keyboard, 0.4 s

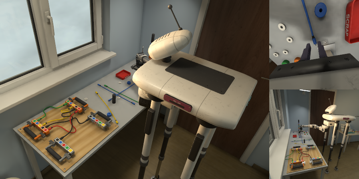R 120 1098 1687, 1 100 0, -76 0 65, 24. Base. Camera 1155, 4 60 80, 100 -7 0

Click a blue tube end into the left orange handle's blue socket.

> f37 w1 q3
